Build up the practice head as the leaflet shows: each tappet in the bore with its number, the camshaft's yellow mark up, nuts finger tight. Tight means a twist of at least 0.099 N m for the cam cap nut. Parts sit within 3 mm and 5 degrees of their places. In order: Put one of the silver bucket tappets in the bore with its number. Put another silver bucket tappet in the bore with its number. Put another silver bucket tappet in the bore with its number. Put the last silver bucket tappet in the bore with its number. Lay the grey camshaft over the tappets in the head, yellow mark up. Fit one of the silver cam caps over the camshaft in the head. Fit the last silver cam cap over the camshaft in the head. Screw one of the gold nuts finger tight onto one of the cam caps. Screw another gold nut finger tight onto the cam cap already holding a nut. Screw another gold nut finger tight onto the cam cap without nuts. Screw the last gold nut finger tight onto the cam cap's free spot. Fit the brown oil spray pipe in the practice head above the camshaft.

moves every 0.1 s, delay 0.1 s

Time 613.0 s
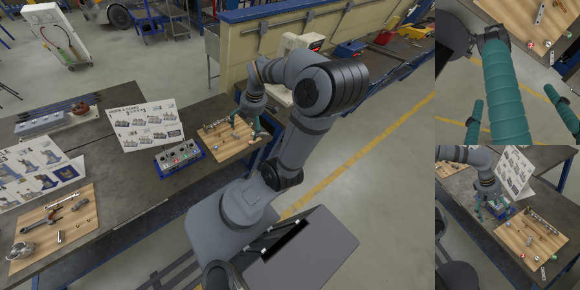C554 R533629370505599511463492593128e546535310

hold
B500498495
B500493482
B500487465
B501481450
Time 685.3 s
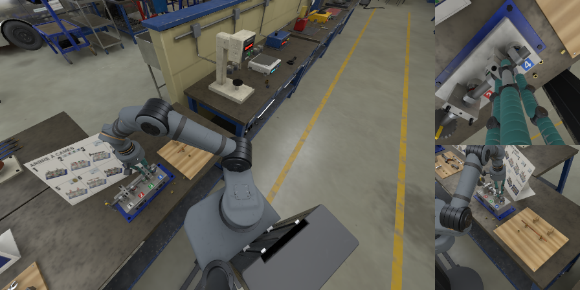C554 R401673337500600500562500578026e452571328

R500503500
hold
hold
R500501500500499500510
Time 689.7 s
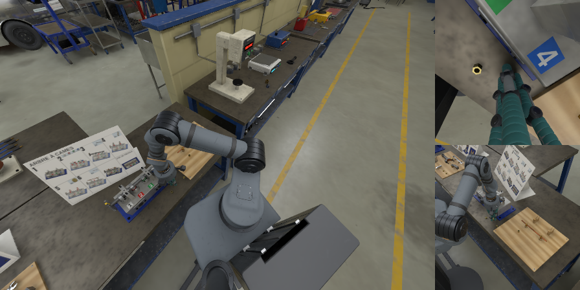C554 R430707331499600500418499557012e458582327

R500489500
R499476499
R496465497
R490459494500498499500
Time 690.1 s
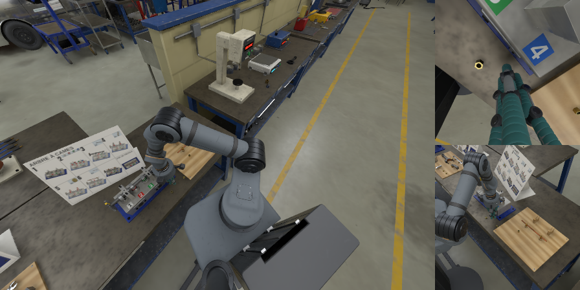C554 R430702331499600500418499557011e460577326

R481461490500485499500
R474466485500471499500
R468470482500465499500
R464470480500465499500
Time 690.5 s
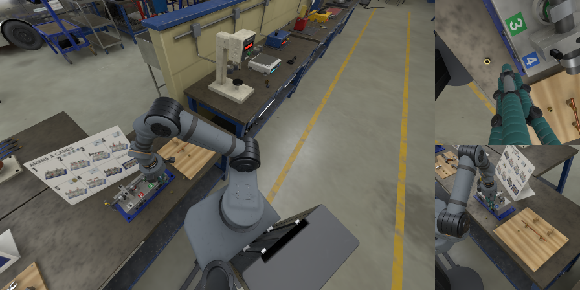C554 R421684326499600500405499531011e461567323

R463470479500466500500
R463470479500467500500
R463470479501467500500e484499486
R463471479501467500500e483501486
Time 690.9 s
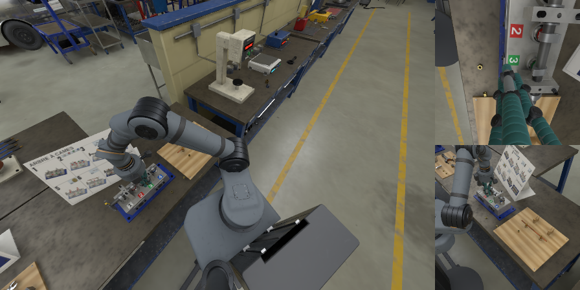C554 R405670317500600500402500481011e454563318

R463471479500466500500e479499486
R465475480499468500500
R469488483500472500500
R476502487500478501500
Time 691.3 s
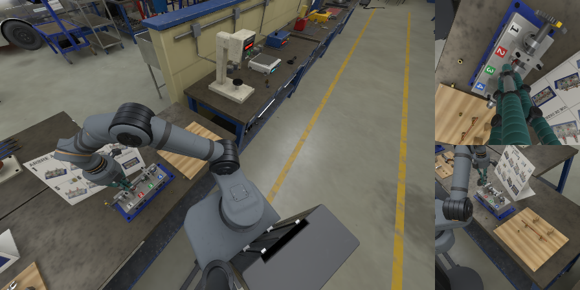C554 R391659309500600500419500441011e445563312

R486514493500488501500
R495519498
R500515500
R501508500
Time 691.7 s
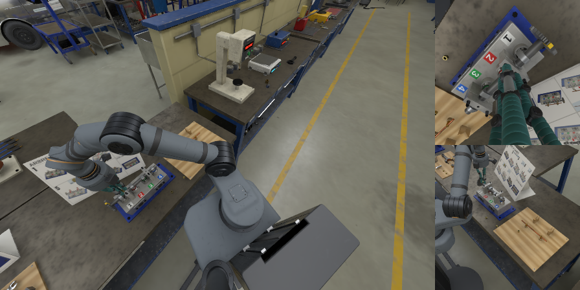C554 R385664306500600500433500426011e438567309

R500503500
hold
hold
R500500500
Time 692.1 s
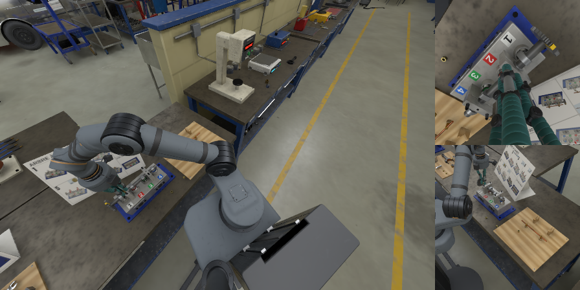C554 R384666306500600500433500426011e438568310

hold
R501503500
R502505500
R501506500
R501506500
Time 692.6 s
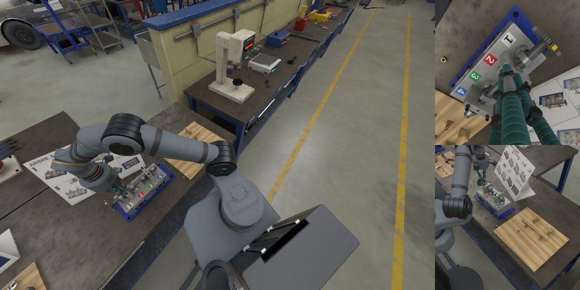C554 R385667306500600500433500426011e438568310

R500507500
R500508500
R500507500
R500505500
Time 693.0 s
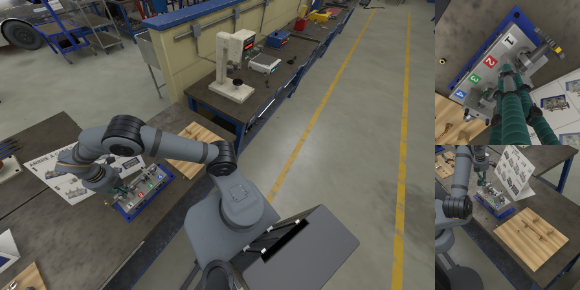C554 R385670306500600500433500426011e437570310

hold
hold
R500504501500522500504
R500504501500545500500
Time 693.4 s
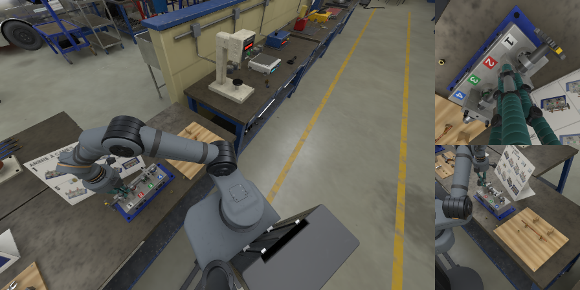C554 R385670306500600500433500426011e437570310

R500504501500555500500
R500504501500556499500e501505501
R500504501500555499500e501506501
R500504501500555500500e502505501
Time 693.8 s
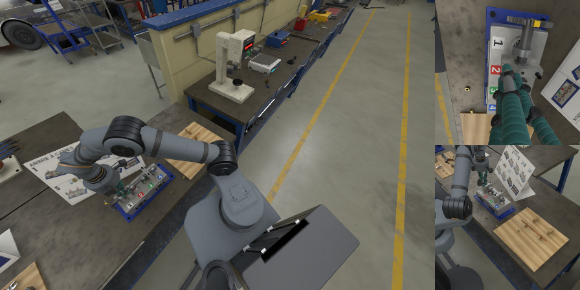C554 R385670306499600500400499491012e437571310

R500503501500555500500
R500503501500556500500
R500503501500555499500
R500503501500555500500
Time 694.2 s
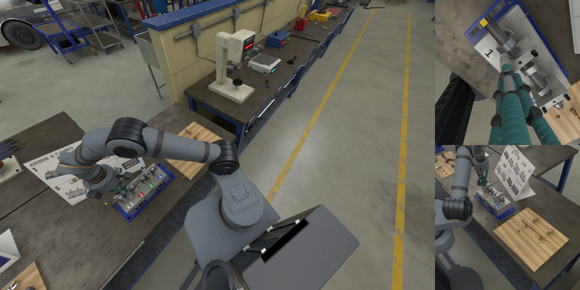C554 R385670306499600500425499567012e438572310

R500503501500555500500
R501503501500555500500
R501503501500555500500e501507501
R501503501500556500500
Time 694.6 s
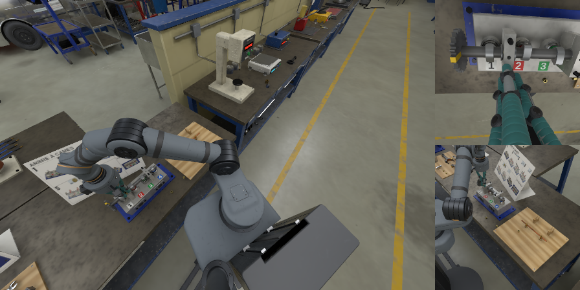C554 R385671306499600500497500600012e438572310

R501503501500556500500
R500503501500556500500
R500503501500555500500
R501503501500555500500
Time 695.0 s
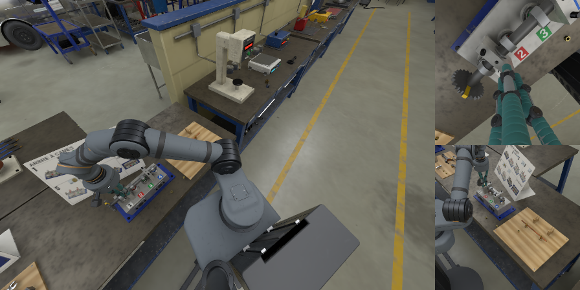C554 R385670306499600500572500569012e439574310

R501503501500555500500e502506501
R501503501500556500500
R501503501500556500500
R501503500500555500500
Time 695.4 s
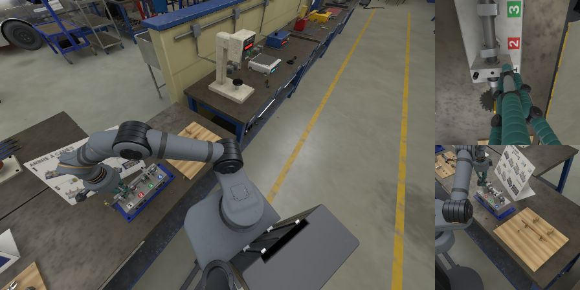C554 R385671306499600500600501495012e440576310

R501503500500555499500
R501503500500555499500e500508500
R501503500500555500500
R501503500500552500500
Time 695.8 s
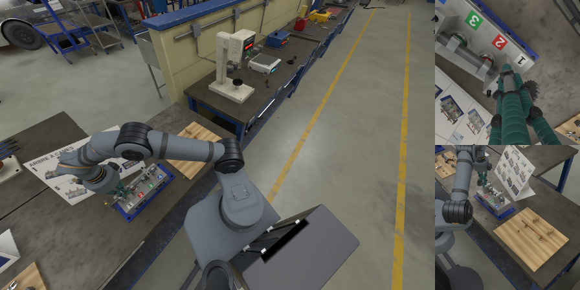C554 R385670306499600500564501423012e440577310

R501503501500533500500
R501503500500512499500
hold
hold
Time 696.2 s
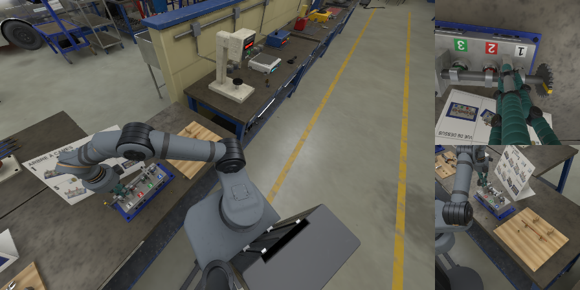C554 R385669306499600500520501402012e441577311

R501503500500499500510
R501504500500494500507
R500503500500475499500
R499500500500456500500
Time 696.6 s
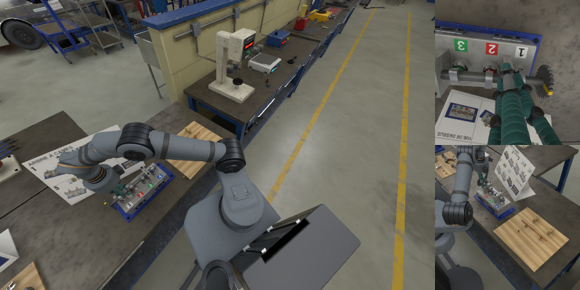C554 R385670306499600500523501403019e441577311

R500500500500447500500
R501500500500446500500
R500500500500445500500
R499500501500445500500
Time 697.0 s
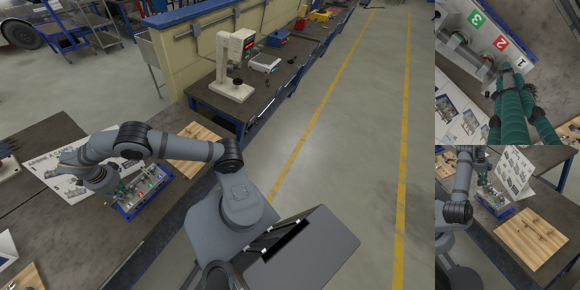C554 R385670306500600500582500443019e440576310

R500500500500445500500
R500500500500445500500e500499500
R500500500500446500500
R500500500500445500500
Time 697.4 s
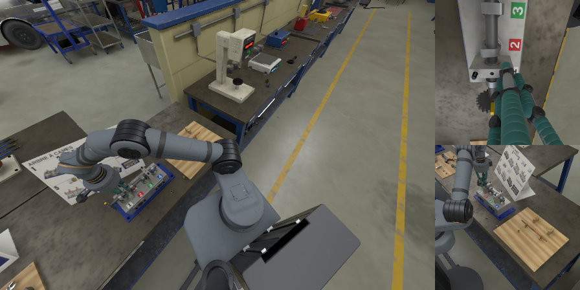C554 R385671306499600500597501522019e440574310

R500500500500445500500
R500500500500445500500
R500500500500445500500
R500500500500445500500
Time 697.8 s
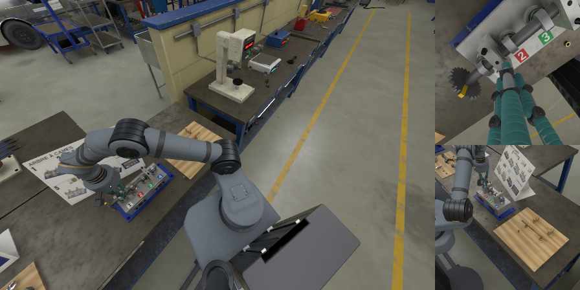C554 R385671306499600500550500587019e439573310

R500500500500445499500e500502500
R500500500500445500500
R500500500500445500500
R500500500500445500500
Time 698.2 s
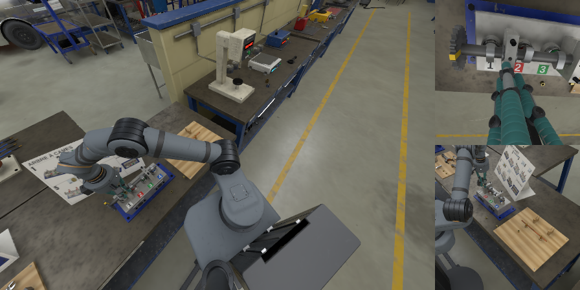C554 R385670306499600500470500595019e439572310

R499500500500445500500
R500500500500445500500
R500500500501445500500
R500500500501445500500
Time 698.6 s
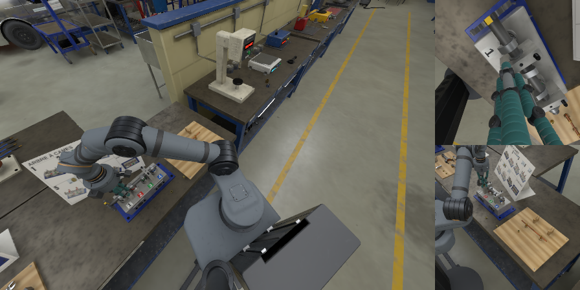C554 R385670306499600500409499542019e438571310

R500500500500445500500
R500500500500446500490
R500500500500454500500
R500500500500467500500
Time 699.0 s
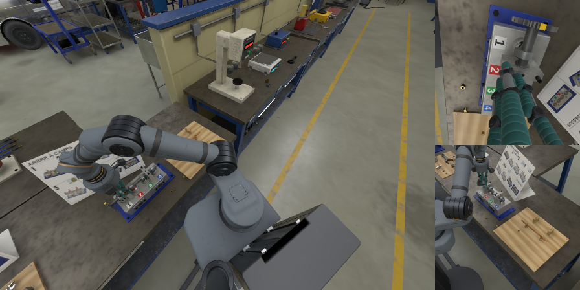C554 R385670306499600500407499463017e437570309

R500500500500494500500
R500500501500521500494e501504501
R500500500500541500500
R500500500500551500504
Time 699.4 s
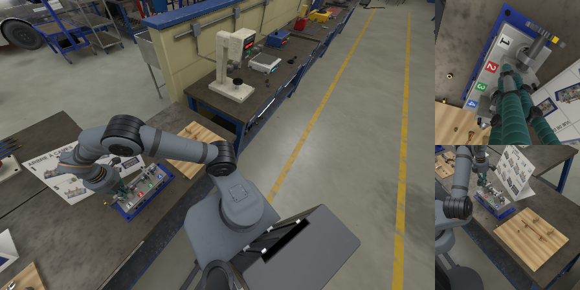C554 R385670306499600500416499445012e437570310

R500500500500554500500
R500500501500555499500
R500500501500555499500
R500500501500555500500e501503501
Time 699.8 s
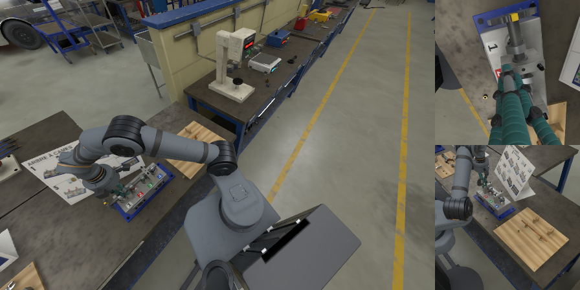C554 R385670306499600500401499517012e438570310

R500500500500556500500
R500499500500556500500
R500499501500555500500e504503502
R501499501500555500500
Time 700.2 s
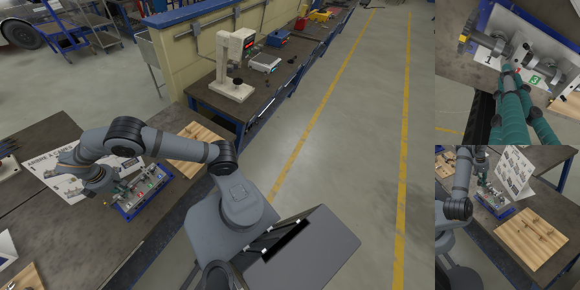C554 R385670306500600500455500589012e438571310

R501499501500555500500
R500499500500556500500
R500499500500555500500
R501499501500555500500
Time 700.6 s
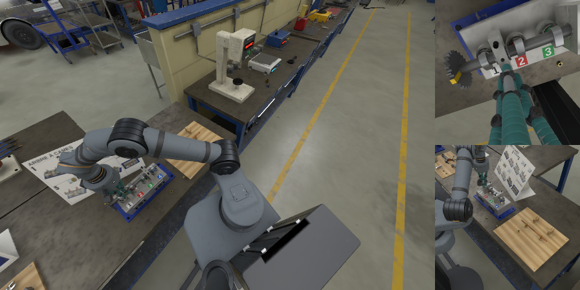C554 R385671306500600500537500593012e439573310

R501499501500555500500
R501499501500555500500e501504501
R501499500500555500500
R501499500500555500500
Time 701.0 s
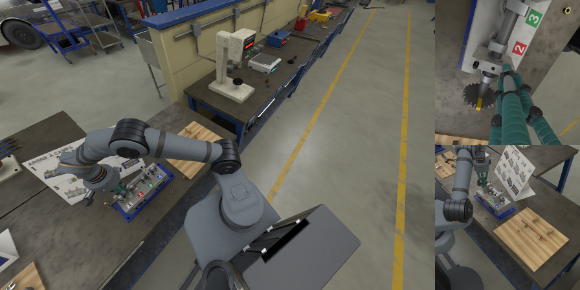C554 R385671306499600500593501536012e439574310

R501499500500556499500
R501499501500555499500e501505501
R501499501500555500500
R501499500501555500500
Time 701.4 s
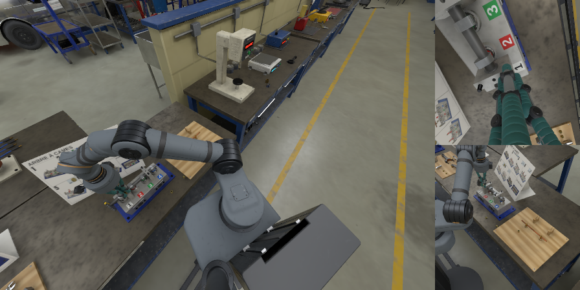C554 R385670306500600500590500456012e440575311

R501499500500555500500
R501499500500552500500
R501499500500532500500e501505501
R501499500500512499500
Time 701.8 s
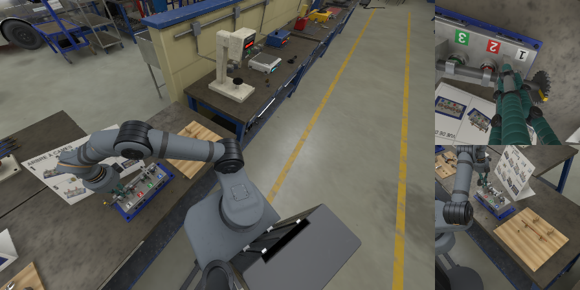C554 R385670306499600500538500407012e441576311

hold
hold
R501499500500498500510
R501499500500494500507
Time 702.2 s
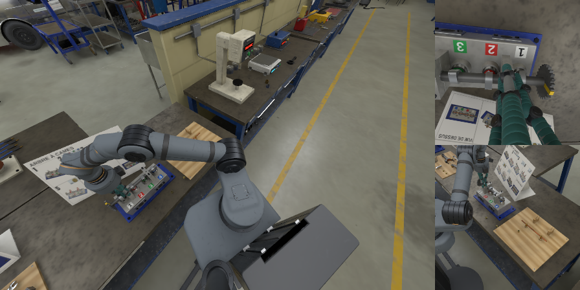C554 R385672306499600500519500402012e441579311

R501499500500475500500
R500500500500456500500
R499500500500447500500
R499500500500445500500
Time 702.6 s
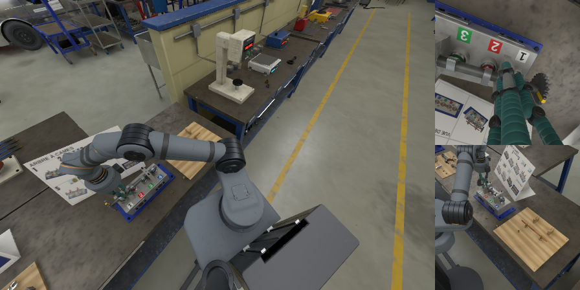C554 R385672306499600500553500415019e440578311

R500500500500445500500
R501500500500445500500
R500500500500445500500
R499500500500445500500e500499500
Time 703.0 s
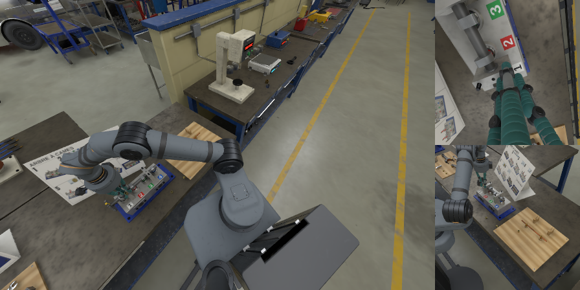C554 R385672306499600500596500471019e439576310

R500500500500445500500
R500500500500445500500
R500500500500445500500
R500500500500445500500
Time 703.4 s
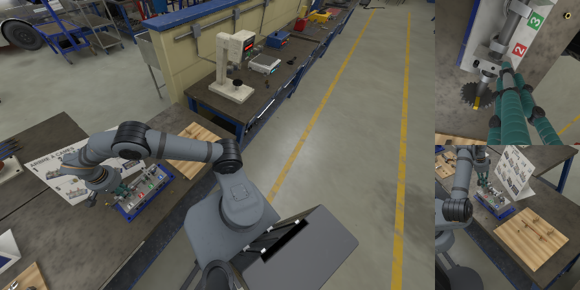C554 R385673306499600500580500559019e439576310

R500500500500445500500
R500500500500446500500
R500500500500445500500e501500500
R500500500500445500500
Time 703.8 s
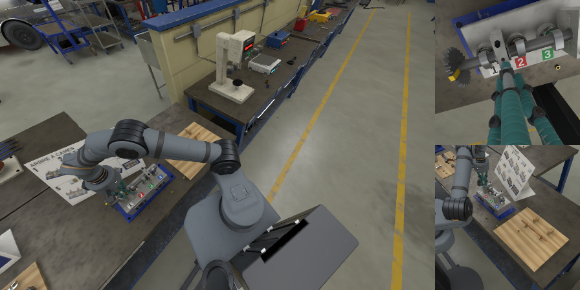C554 R385673306499600500511500599019e438574310

R500499500500445500500
R500499500500446500500
R500500500500445500500
R500501500501445500500
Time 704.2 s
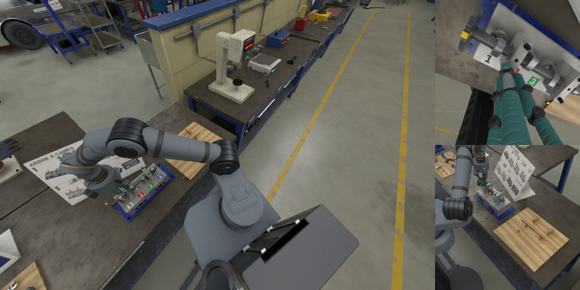C554 R385672306499600500442500581019e438572310

R500500500501444500500
R500500500500445500500
R500500500500445500500
R500500500500447500489e498502500
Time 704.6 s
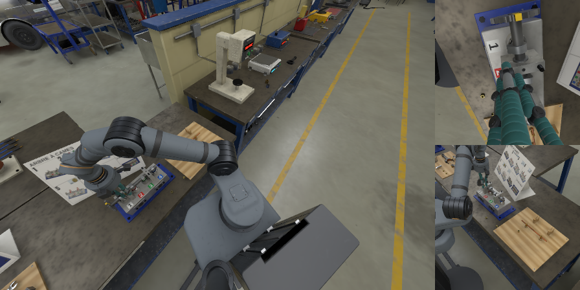C554 R385672306499600500401499512019e437571310

R500500500500454500500
R500500500500467500500
R500500500501495500500
R501500501501521500500
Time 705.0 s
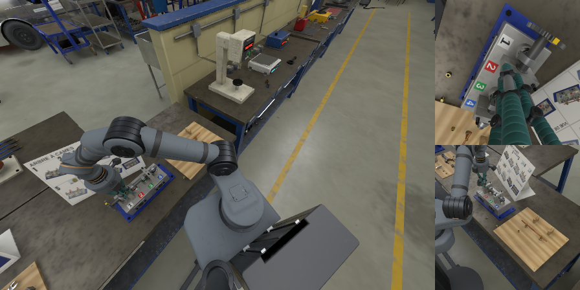C554 R385672306499600500421499439013e437571310

R501500501500541500500
R501500501500551500495
R500500501500555500504
R500500501500555500500e501504501
